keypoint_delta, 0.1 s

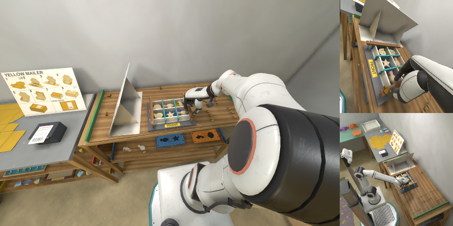R 131 536 469, 0 100 0, -76 0 65, 10, tips 22 46 175, 22 94 178, 9 61 105, -14 57 94, -31 56 84. Base. Camera 652, 0 76 64, 100 0 0

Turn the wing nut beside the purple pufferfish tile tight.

R507501482505500497497500504t496494501i500500500m500500500r499500499l501500500 B500500500
